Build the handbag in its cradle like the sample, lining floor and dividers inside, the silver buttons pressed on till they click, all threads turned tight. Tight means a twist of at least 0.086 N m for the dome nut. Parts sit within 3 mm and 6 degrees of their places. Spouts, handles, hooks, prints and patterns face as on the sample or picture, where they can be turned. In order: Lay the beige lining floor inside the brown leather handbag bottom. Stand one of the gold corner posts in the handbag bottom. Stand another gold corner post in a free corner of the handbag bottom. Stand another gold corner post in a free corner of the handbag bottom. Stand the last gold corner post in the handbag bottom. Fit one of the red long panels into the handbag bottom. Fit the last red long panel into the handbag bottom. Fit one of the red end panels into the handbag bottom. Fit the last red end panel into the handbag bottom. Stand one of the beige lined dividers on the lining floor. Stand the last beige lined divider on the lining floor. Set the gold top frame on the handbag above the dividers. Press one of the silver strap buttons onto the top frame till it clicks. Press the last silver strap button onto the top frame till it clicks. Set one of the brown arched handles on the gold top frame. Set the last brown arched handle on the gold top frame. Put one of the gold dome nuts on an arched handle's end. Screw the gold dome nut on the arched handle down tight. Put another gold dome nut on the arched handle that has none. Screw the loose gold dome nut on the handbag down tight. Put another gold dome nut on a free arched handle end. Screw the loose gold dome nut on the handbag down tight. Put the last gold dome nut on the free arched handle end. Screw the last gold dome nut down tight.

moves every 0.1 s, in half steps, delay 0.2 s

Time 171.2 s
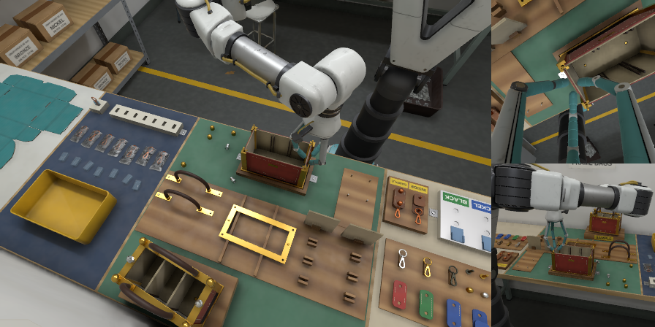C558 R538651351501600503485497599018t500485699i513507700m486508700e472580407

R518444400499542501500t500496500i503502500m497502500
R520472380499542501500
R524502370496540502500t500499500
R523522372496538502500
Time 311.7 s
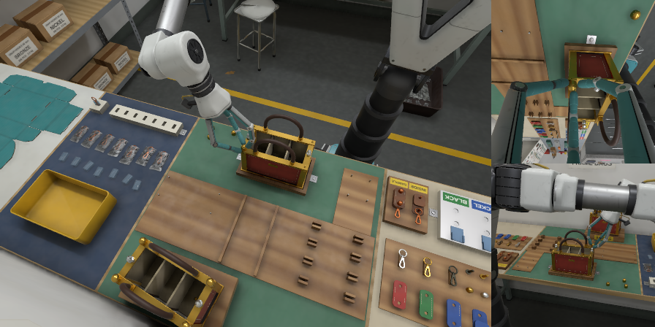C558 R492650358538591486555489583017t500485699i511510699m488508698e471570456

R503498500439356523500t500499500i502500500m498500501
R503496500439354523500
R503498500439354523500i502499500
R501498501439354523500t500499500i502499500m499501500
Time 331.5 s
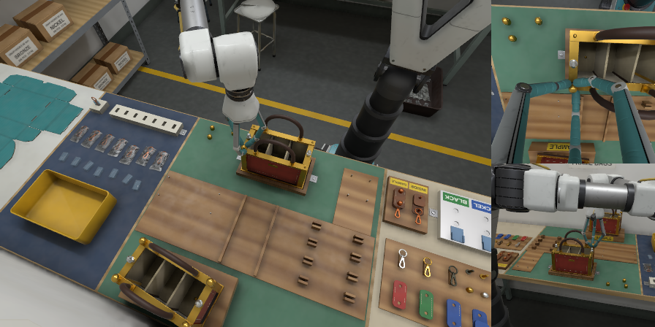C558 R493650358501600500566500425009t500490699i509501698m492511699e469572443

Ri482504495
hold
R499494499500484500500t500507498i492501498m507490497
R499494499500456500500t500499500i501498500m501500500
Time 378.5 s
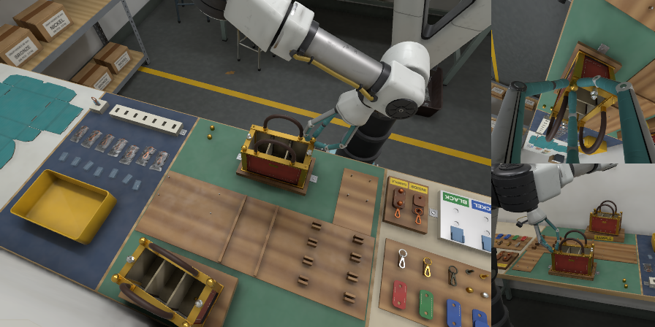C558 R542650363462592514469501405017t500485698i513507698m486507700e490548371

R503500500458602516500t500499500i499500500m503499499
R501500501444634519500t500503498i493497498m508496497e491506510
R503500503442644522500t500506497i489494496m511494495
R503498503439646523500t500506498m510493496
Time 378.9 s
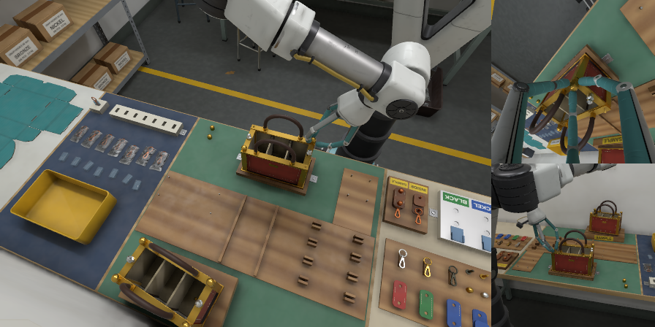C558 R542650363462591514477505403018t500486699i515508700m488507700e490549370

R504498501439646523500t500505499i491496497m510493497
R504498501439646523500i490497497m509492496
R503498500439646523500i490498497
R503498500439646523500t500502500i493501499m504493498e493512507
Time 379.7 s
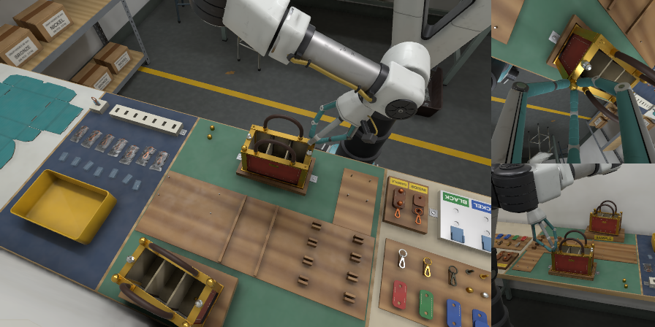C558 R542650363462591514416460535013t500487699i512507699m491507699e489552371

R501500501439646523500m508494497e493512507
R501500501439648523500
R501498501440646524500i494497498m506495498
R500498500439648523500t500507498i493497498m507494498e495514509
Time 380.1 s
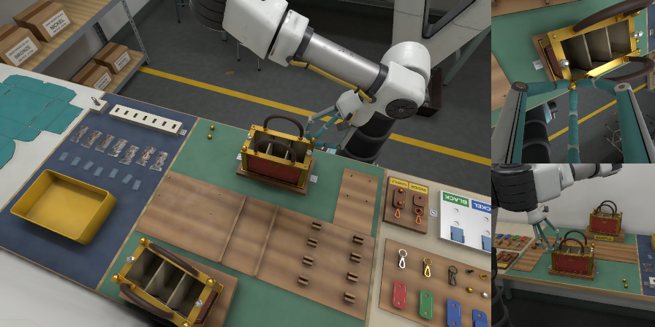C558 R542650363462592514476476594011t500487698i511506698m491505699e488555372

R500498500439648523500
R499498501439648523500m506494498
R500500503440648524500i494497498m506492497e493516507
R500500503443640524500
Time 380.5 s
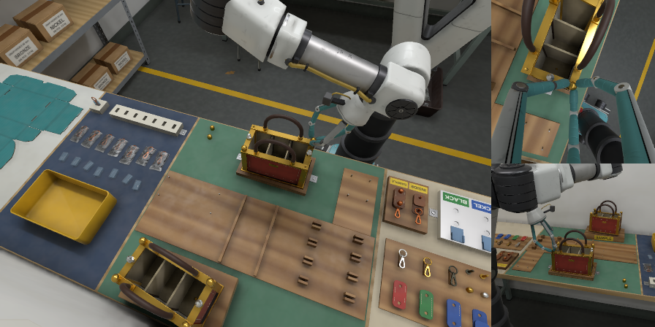C558 R542650363462592514562514577011t500487699i510506698m492507699e487558373

R500500503457602517500
R500500503475558510500
hold
Ri496497499m507490497
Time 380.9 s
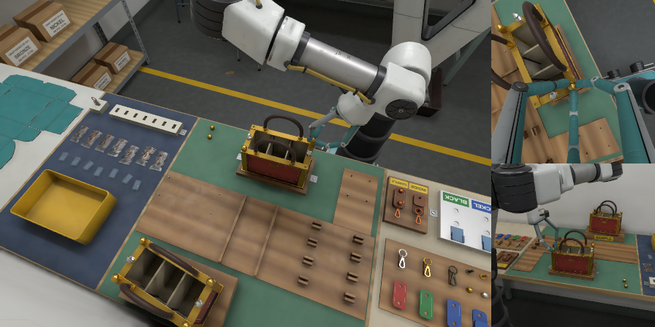C558 R542650363462591514592535518011t500487699i510505698m491507699e487559373

hold
R500500503501500501500
hold
hold
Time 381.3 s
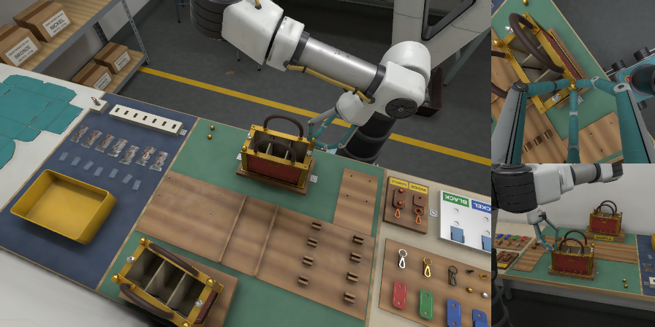C558 R542650363462592514593537506011t500487699i510506698m491506699e486560373

R501498501500500500500
hold
hold
Rt500508497i497496498m507490496
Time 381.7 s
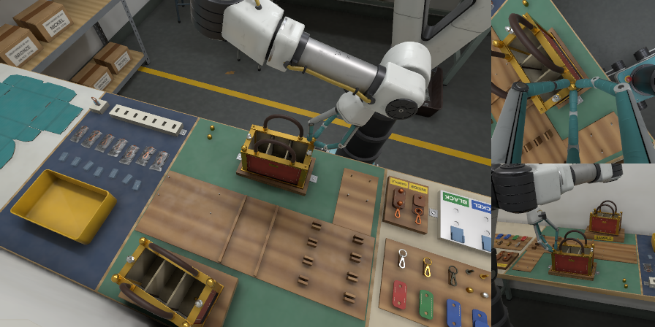C558 R542650363462592514593537506011t500487699i510506698m491506699e487560373

R501498501500500500500
hold
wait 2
R501500501521452495500t500505499i498498500m504493498
R500500503538408488500t500502500i499499500m501498500
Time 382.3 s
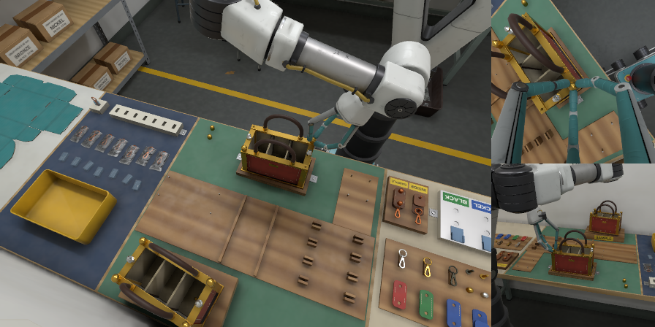C558 R542650363463592514593537505011t500487698i510505698m491506699e486560374

R500500503554370482500t500499500i501500500m500501500
R500500503559358480500t500499500i501501500m500501500e501480499
R500500503560354479500t500498500i502501500m500501500
R501500501561352477500
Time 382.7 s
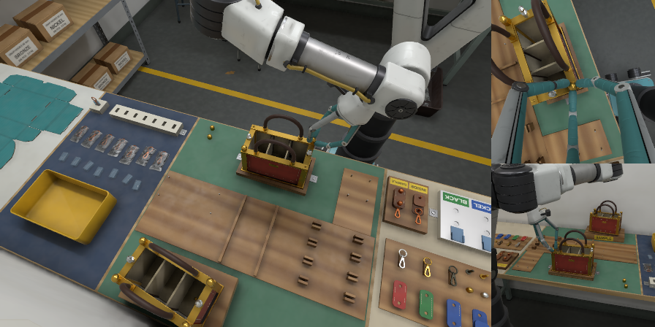C558 R542650363462592514585528544013t500486699i511506698m489506699e487559373

R503500503561352477500t500500499i500500499m502501499
R504498501561352477500i499499500m502500499
R503498500561352477500t500501500i499499500e503484500
R503498500561352477500
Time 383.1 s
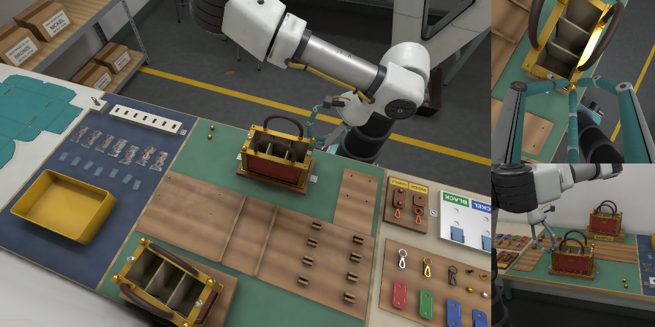C558 R542650363462591514517492598016t500485698i512507698m488507699e488556372

R503498500561354477500
R503498503561354477500
R503498503561354477500e501484501
R504498501561352477500
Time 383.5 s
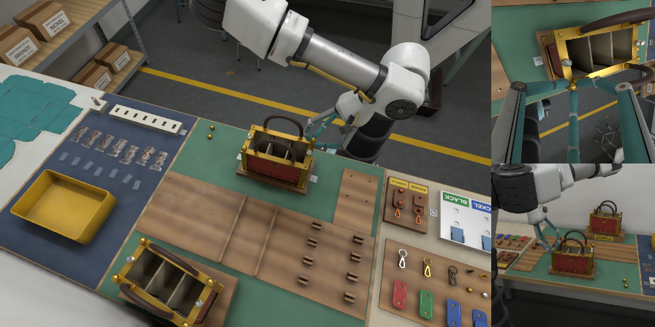C558 R542650363462591514448466579015t500485699i512507698m489507699e488554372

R503498500561352477500
R503498500561352477500t500501499i499498499
R503498500561354477500
R504498501561354477500i498498499e501484501
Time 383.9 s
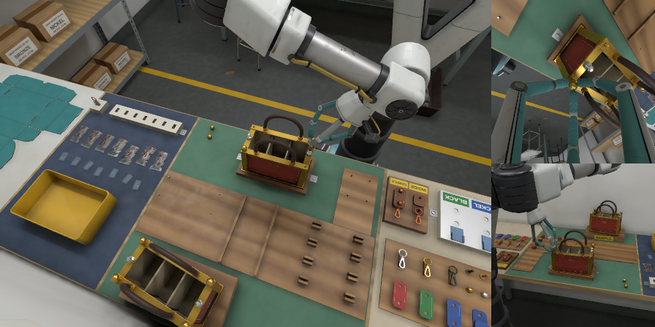C558 R542650363462591514408461504016t500485699i512508698m489507699e489552371

R504498501561354477500i498498499
R503498503561352477500
R503498503561352477500i498497499
R503498503556368481500t500499502i503501502m499500501
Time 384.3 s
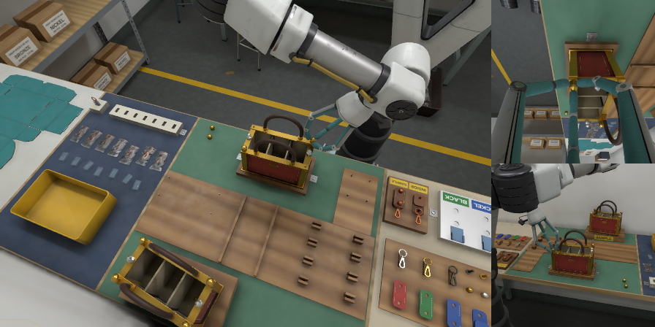C558 R542650363462591514442488419015t500486698i512507698m489507699e490550370

R501498501524442492500t500501502i504502502
R503498500487530505500t500503501e495500506
R503498500458600516500t500503499i495498499m506497498
R503498500444634519500t500506497i489494497m512493496
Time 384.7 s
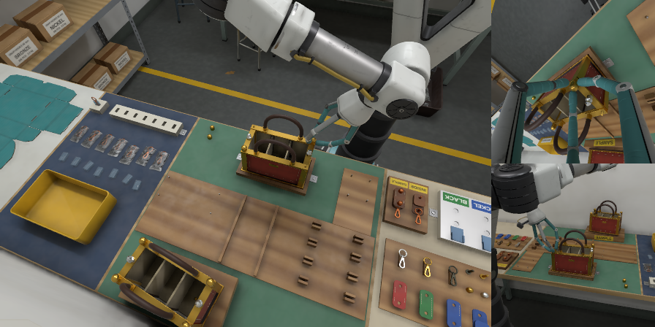C558 R542650363462591514499514401018t500485700i514508699m487507700e490549370

R503498500440644521500t500507497i488494496m512493495e492510509
R501498501439646523500m510493496
R503498503439646523500t500505498i490498497m509493496
R503498500439646523500t500506498i489498497m509492496e495506506
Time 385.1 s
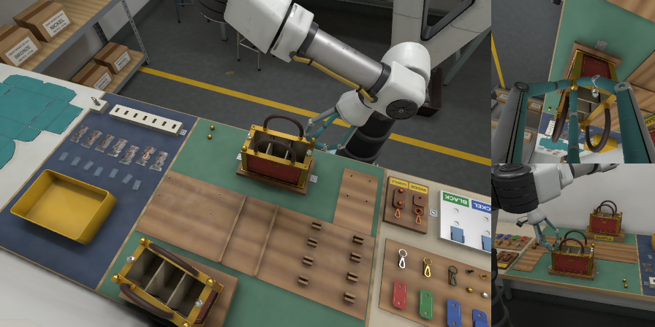C558 R542650363462591514435484426012t500489698i513505699m490507699e489551371

R503498500439648523500t500503500i492500498m505493498
R501498501439648523500
R501500501439648523500t500504499i491499497m506493497
R501500501437648524500t500506498i490498497m507493497
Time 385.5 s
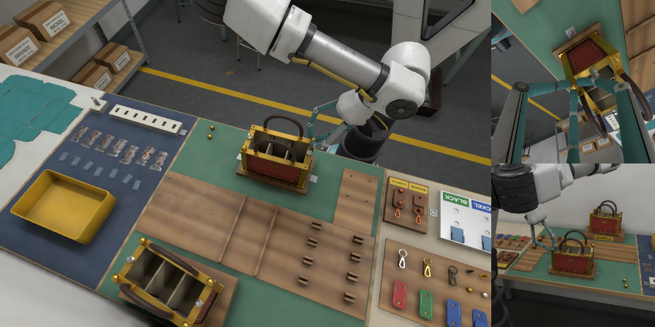C558 R542650363462592514407463493012t500489698i513505699m491506699e489551371

R501502501439648525500t500507498i489497497m508493497e494514503
R501500501439648525500i490497497m507493497
R501500501439646523500t500506498
R500502503439646523500i492496497e491516510
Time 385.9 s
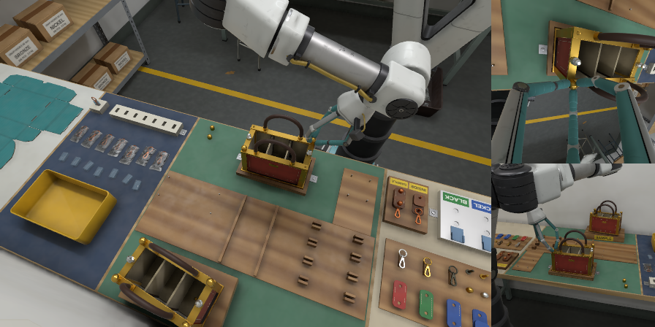C558 R542650363462592514440464572011t500488699i511506699m491505699e488554372

R499500501439646523500
R499500501439648523500m505493498
R500498500439648523500e495514509
R500500503440648524500t500509497i493498498m505491498
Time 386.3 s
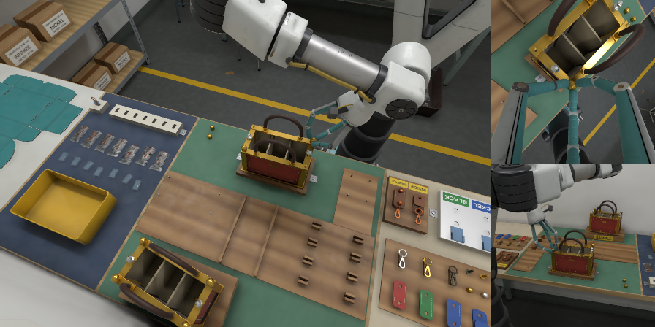C558 R542650363462592514516492598011t500487699i511505698m492505698e488556372

R501500501440648524500t500508497m505489497
R501502501442640522500e495518506
R499502501457602517500
R500502503475558510500
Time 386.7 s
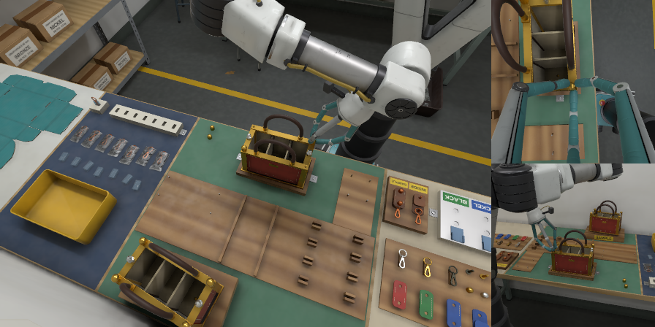C558 R542650363462592514581525553011t500487699i510504698m491506699e487559373

R500500503490524505500i493501499m508491497
hold
hold
Ri492502498m508489496
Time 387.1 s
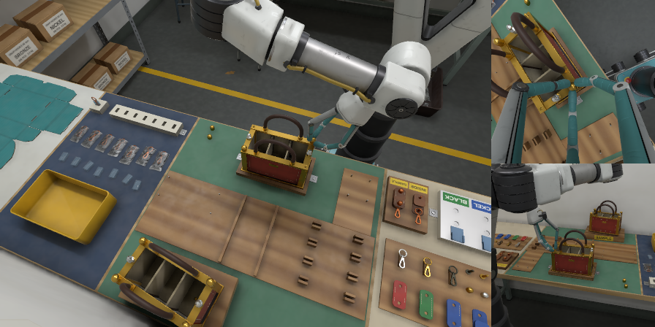C558 R542650363462591514593537507011t500488698i511503698m489505699e486560373

R501498501
hold
hold
Ri493503499m509489496
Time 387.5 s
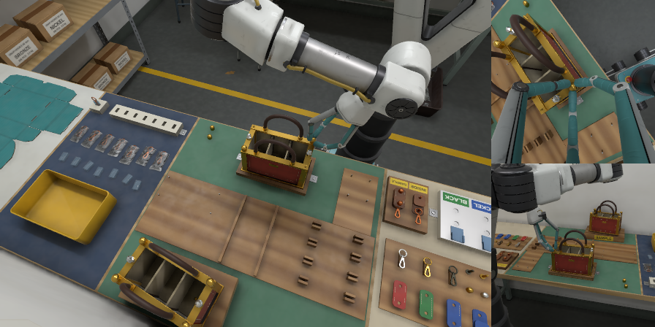C558 R542650363462591514593537506011t500488698i510503698m489506699e486560373

R501498501500500500500
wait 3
R501502501510476498500t500504499i496500499m507492497
R501504501520452493500t500501500i499500500m502498499
R501504501533420487500t500499500i501500500m499500500
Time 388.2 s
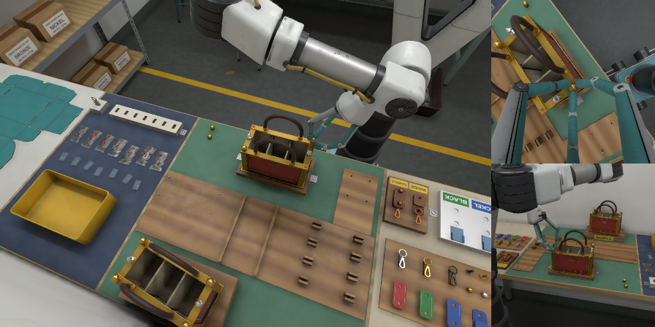C558 R542649363462591514593537508011t500489698i509506698m489506700e486560373

R501502501543396485500t500499500m499501500
R501502501550378481500t500499500i502501500m499502500e501484501
R501500501556368481500t500498500i502501500m499502500
R504498501556366481500i502501500m499502500
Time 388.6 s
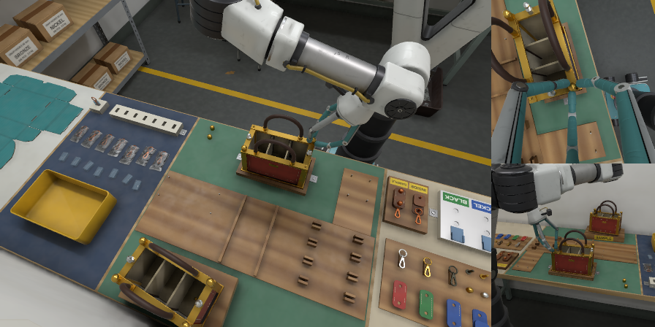C558 R542650363462591514583527549015t500487698i511506698m486506700e487560373

R504498501556366481500t500498499
R504498501557364479500t500500499
R504498501557364479500t500499501i502501501m499501500e499484501
R503498500557364479500
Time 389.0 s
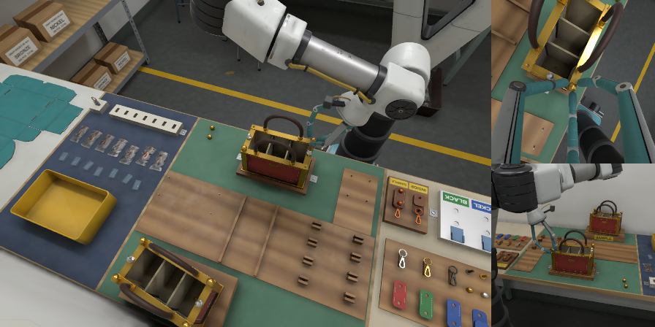C558 R542650363462591514528497596019t500484698i513507698m485508700e488557372

R503498500557364479500t500498501
R503498500557366479500i501501500
R501498501556366478500i501501500e495482509
R500498503550368472500
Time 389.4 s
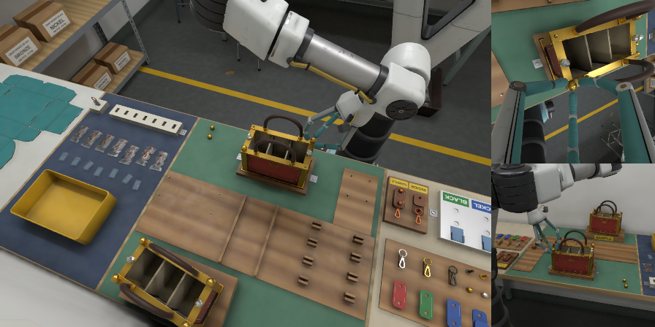C558 R542650363462591514447465577023t500482699i515509699m484509700e488555371

R499496504541372467500i501500500
R493496505520388451500
R487494505503406438500t500499500i501500500
R485494508492430438500
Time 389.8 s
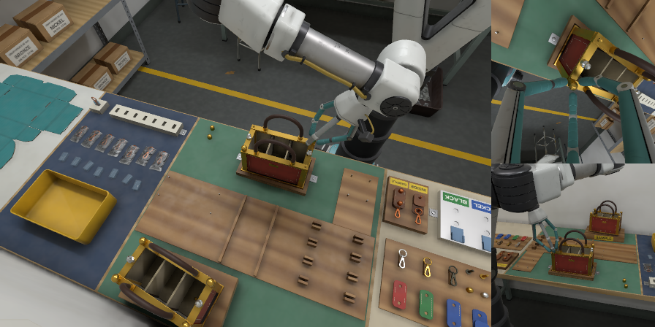C558 R542650363466593513409464522024t500482699i516509699m484509700e487553374

R488496508486448447500
R493496505490468466500
hold
hold
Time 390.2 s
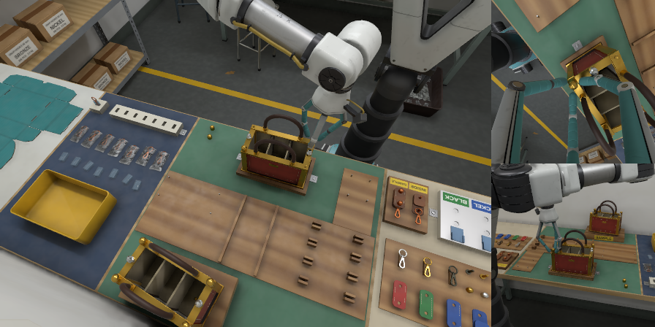C558 R541650364495600502401495485025t500481699i516509699m484509700e472554403

R506498497499498499500
hold
hold
hold
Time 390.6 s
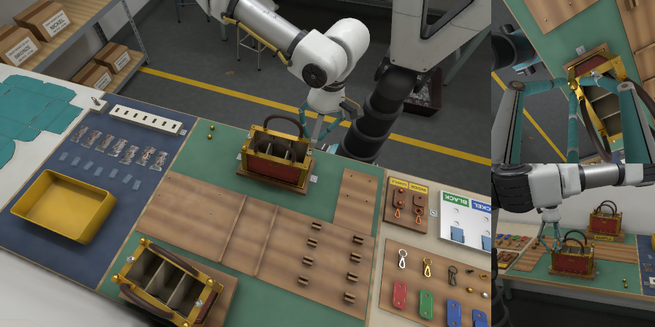C558 R541650363500600500402500480025t500481699i516509699m484509700e470556410

R501498501500502500500t500504500i496498500m505497499
hold
Rt500504500i496498500m505498500
R503498500500502500500t500504500i496498500m504498500
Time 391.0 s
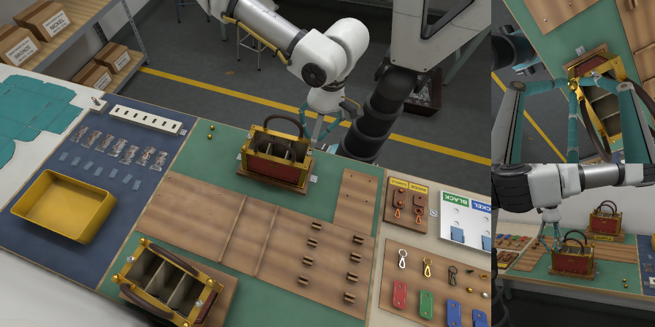C558 R541650363500600499402500480019t500484699i514508699m487507699e470556411

R503498500500504500500t500504500i496498500m504498500
Rt500501500i498499499m502499499
R503500500501504501500t500505498i492495497m508496497
R503500500501508501500t500510496i486492494m514492494
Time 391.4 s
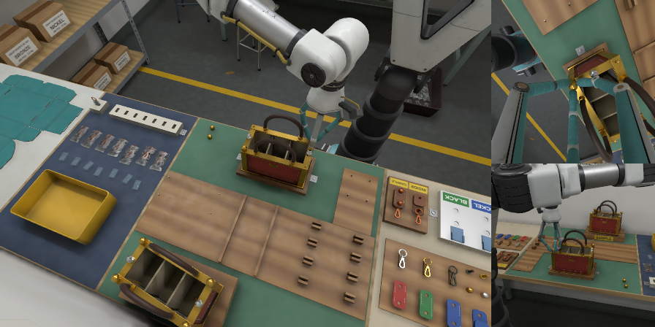C558 R541650363500600500402500482013t500487700i512507700m490506700e470556411

R504498501500530500500t500513495i482490493m517490493
R504498501500556500500i483491493e498500511
R503498503500578500500
R501498501500588500500i482493493m516489493
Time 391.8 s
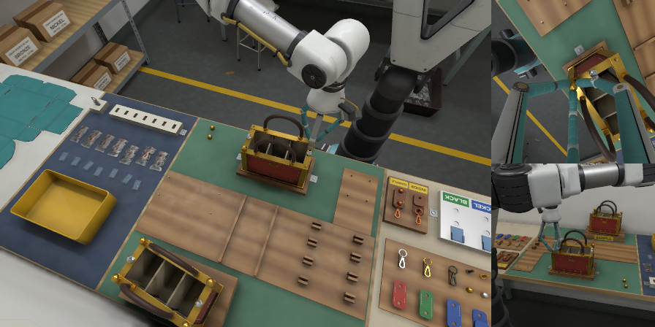C558 R541650363500600500400500490010t500488699i511505699m491506699e470556410

R503496500500592500500i481495493m514488493
R503496500500592500500i480497493
R503496500500592500500e499504507
R503496500500588500500m511487494
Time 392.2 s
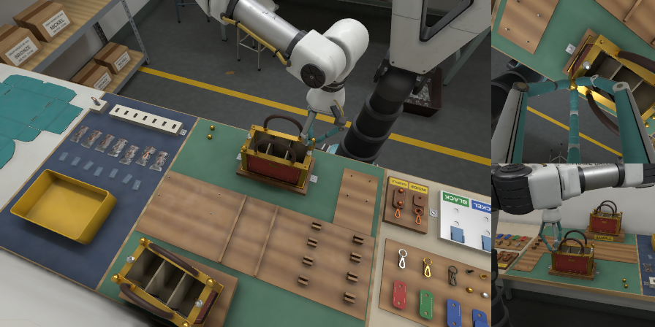C558 R541650363500600500410500543010t500488699i512504699m493506699e470557411

R503496500499564501500
hold
hold
Ri480496493m511486494
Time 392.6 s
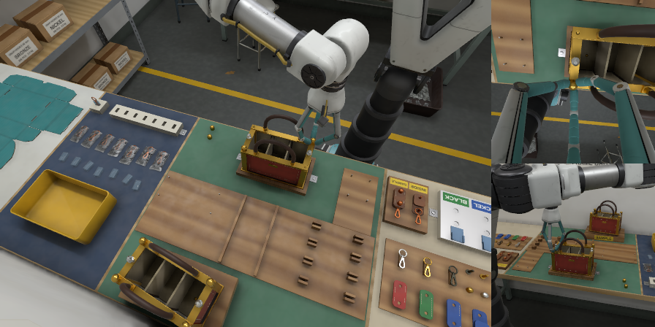C558 R541650363500600500431500573010t500488699i512504699m493506699e470558411

hold
hold
R501496501500472500500t500506498i490498497m506493497
R501496501500442500500t500501500i500499500m501500500e500496508
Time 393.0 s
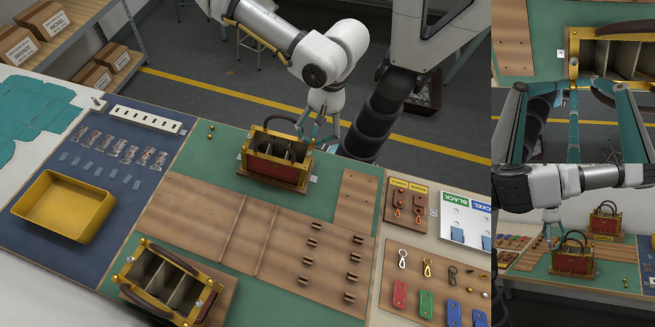C558 R541650363500600500433500575010t500488699i512504699m493506699e470558411

R501496501500418500500t500499500i501500500m499501500
R503498500500410500500t500499500i501501500m499501500
R504498501500406500500t500498499i501501499m499501499
R504498501500406500500t500498500i502501500m498501500e500496506
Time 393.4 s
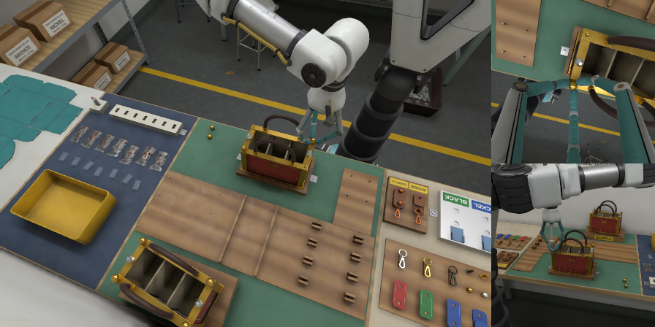C558 R541650363500600500415500552014t500486699i513505700m491507699e470557411

R504498501500404500500t500497500i503501500m497502500
R503498500500410500500t500499500
R501500501500434500500t500499500i501502500m496502500
hold
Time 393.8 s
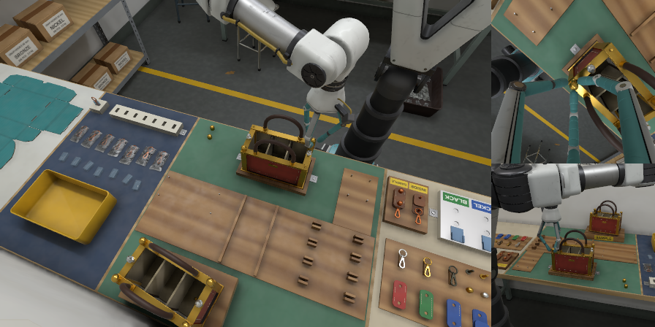C558 R541650363500600500400500496021t500483699i516507700m488509699e470556411

Rt500499501m497500500
Rt500499501i500501500
hold
Rt500499500
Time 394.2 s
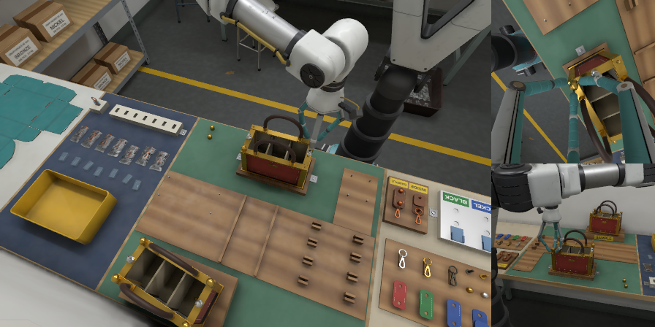C558 R541650363501600500402500480024t500482699i516509700m484510699e470556411

Rt500505500i495498500m504498500
R504498498
R503498497501502501500t500505500i495497500m504498500
Rt500505500i500499500m504498500
R503498500500504500500t500505500i501500500m503498501
Rt500500499m504497500
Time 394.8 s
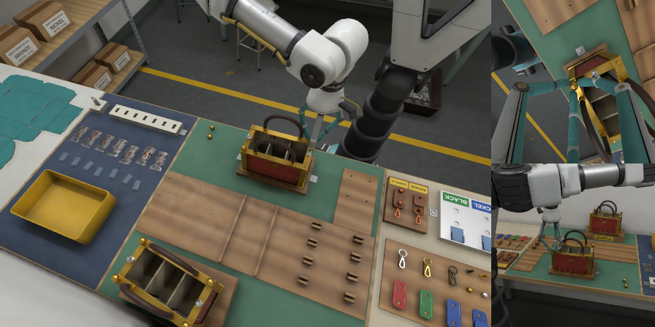C558 R541650363500600500402500481016t500487700i513508700m488507699e470556411

R501498501499504501500t500505498i493496498m504497498
Rt500510496i487493495m510494495
R503498500500518500500t500510497i489494496m508495496
R503496500500544500500t500511497i489493496m510494496e499496510
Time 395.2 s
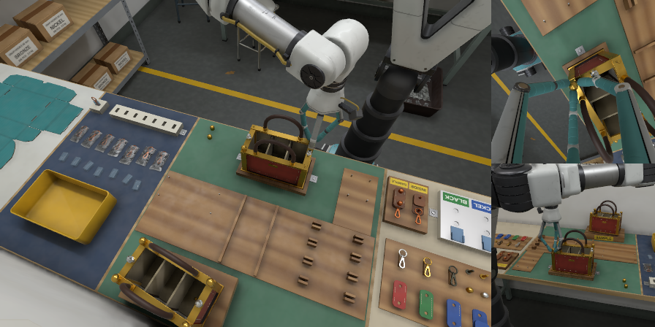C558 R541650363500600500402500483012t500488700i512507700m490506700e470556410

R501496501500570500500t500511496m511493495
R503496500500584500500i488492495
R503496500500590500500t500512496i486493495m510491495
R503496500500590500500i484494494m509490495
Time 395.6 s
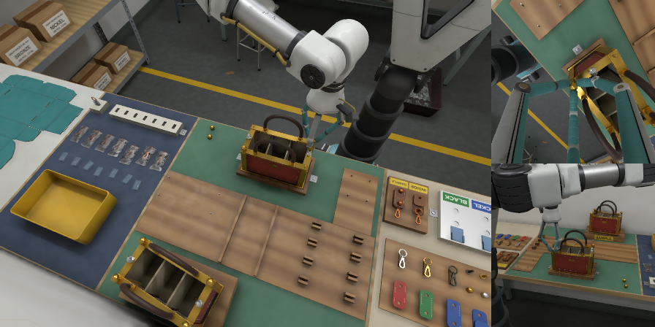C558 R541650363500600500400500501011t500488700i512506699m492506699e470556411

R501496501500592500500t500512496i483495494m509488495e499504510
R503498500501592501500i480497493
R501498501501578501500t500514495i478497492m510488494
R501496501500550500500m510487494
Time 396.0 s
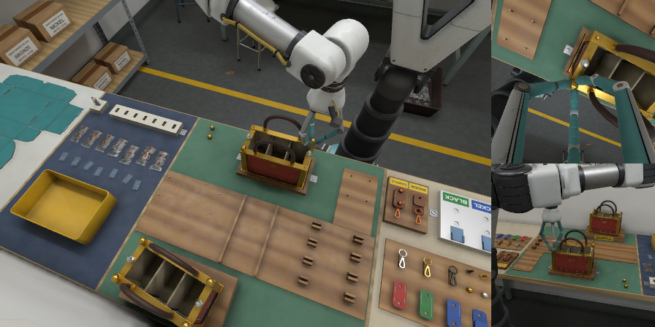C558 R541650363500600500412500548010t500489699i514503700m493506698e470557411

R500496500499524501500i477497492m511489494
hold
hold
R500498500
